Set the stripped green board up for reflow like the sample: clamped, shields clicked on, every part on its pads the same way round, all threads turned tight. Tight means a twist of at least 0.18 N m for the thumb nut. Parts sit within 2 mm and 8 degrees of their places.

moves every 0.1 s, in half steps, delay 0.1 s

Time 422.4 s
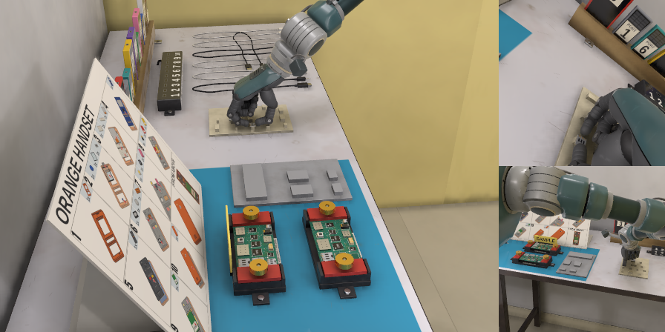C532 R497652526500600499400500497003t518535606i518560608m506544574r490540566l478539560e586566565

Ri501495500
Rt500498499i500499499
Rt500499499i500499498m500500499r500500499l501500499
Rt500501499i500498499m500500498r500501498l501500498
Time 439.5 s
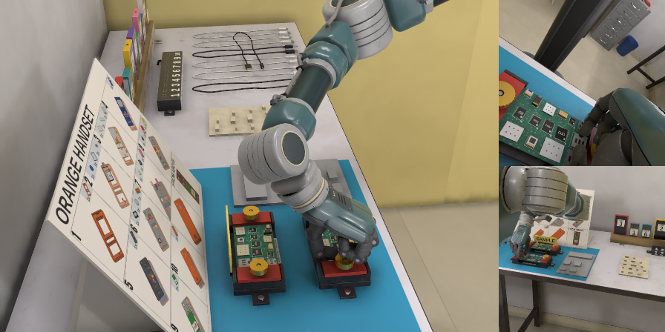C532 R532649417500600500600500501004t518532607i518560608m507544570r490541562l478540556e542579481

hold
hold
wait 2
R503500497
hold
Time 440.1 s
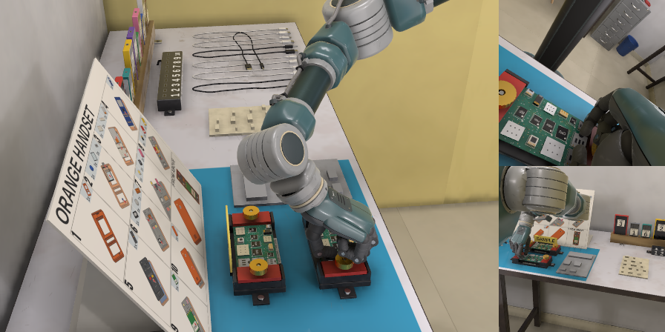C532 R531649417500600500600500501004t518532607i518560608m507544570r490541562l478540556e542579481

hold
hold
hold
R502498501
hold
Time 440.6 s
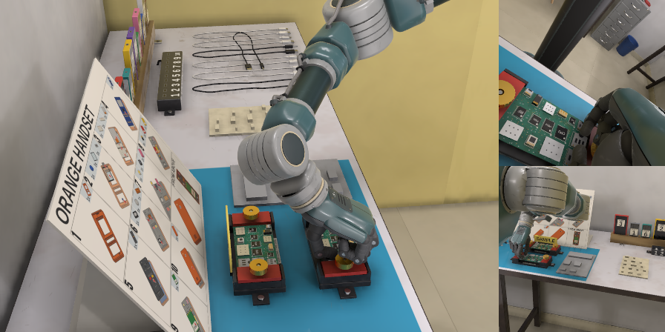C532 R531649416500600500600500501004t518532607i518560608m507544570r490541562l478540556e542579481

hold
R503498499
hold
hold
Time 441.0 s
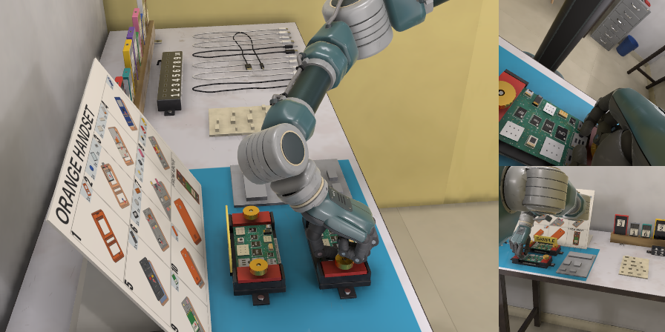C532 R531649417500600500600500501004t518532607i518560608m507544570r490541562l478540556e542579481

hold
Rt500500499i500499499
Rt499500500i500499500
Rt500499500i500501500
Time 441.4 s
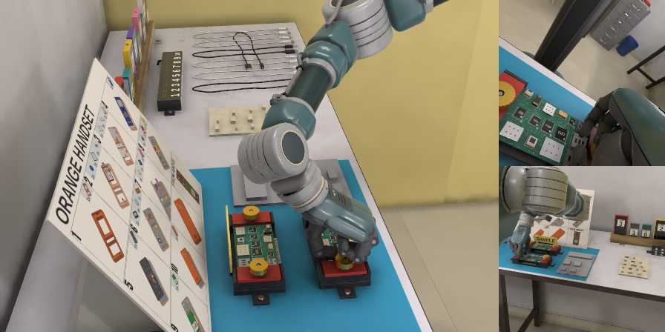C532 R531649417500600500600500501005t518532606i518560608m507544570r490541562l478540556e542579481

Rt500498500i500502500
Ri500503500
Rt500499500m500500502r500500502l500500501
R503492499m500500503l500499502
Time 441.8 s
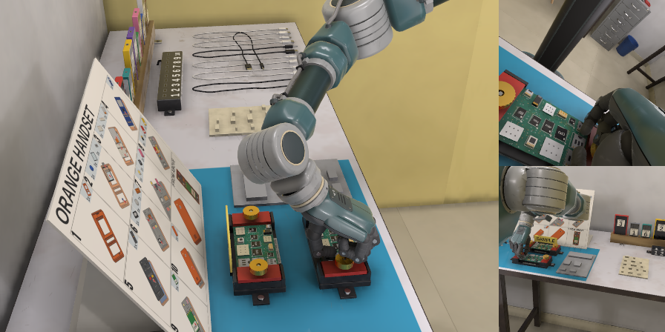C532 R531649417500600500600500501008t517530606i518562608m507544570r490540562l478540556e542579481

R503482499t500501500m500500503r500500502l501499503
R503478499i500500499r500500502
R503486499m499500501
Rl500500501
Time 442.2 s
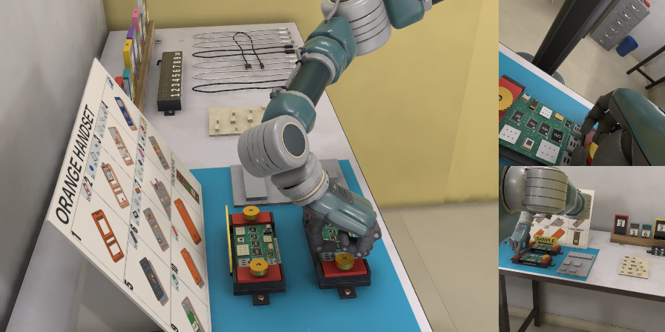C532 R532646417500600500600500501007t517531606i518563608m507544573r490540565l479539559e541578482

Rm500500501
Rm500500501
R503496499
R503476499
R503450499502502501500e490472509
R498422499501506503500e483458515
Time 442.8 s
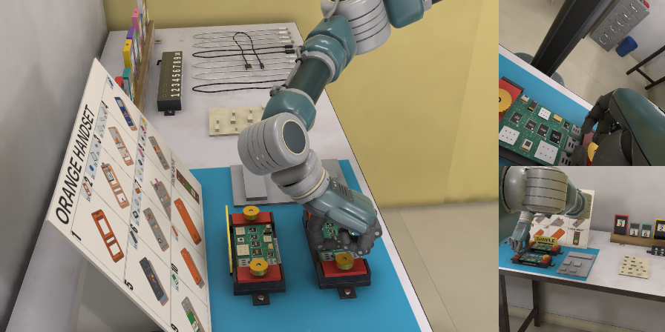C532 R532644417500600500600500501007t517531606i518563608m506543574r490540566l479539560e541577483

R488408497502512505500t500497500i499503500e483452515
R460428493508536512500t500491500i499508500e486456507
R436460487515560517500t499490499i498511500
R432486488517562516500t499491500
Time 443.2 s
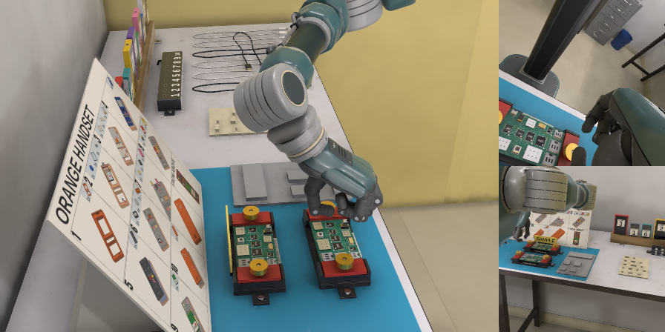C532 R528629416496600502599504490012t517528606i517566608m506544574r490540566l479539560e538569486

R449494488515548512500
R474498494508526507500
hold
hold
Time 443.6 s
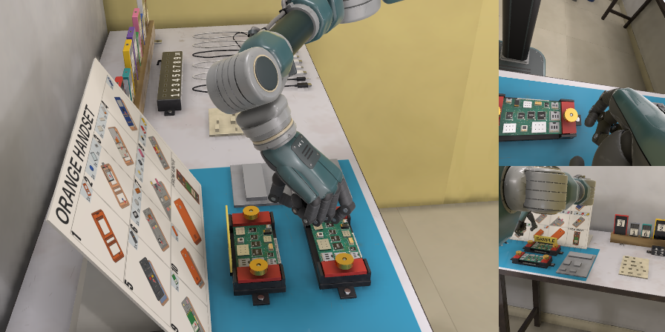C532 R517627415491598515590515458025t516520606i516574608m506544574r490540566l479539560e537565484

R503500499
hold
hold
hold
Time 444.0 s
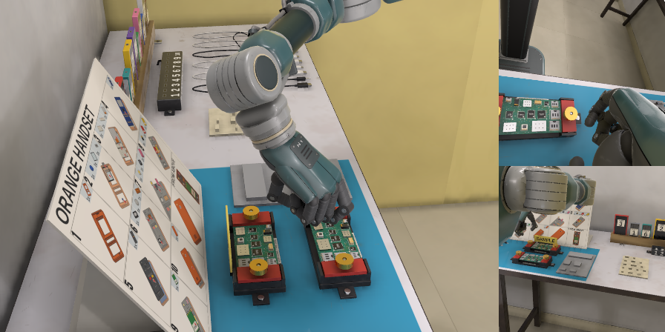C532 R516627415490598514590515458025t516519606i516574608m506544574r490540566l479539560e537565484

hold
hold
hold
hold
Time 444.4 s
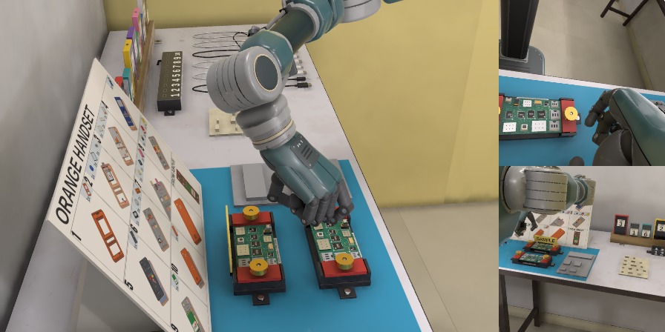C532 R516627415490598514590515458025t516519606i516574608m506544574r490540566l479539560e537565484

done
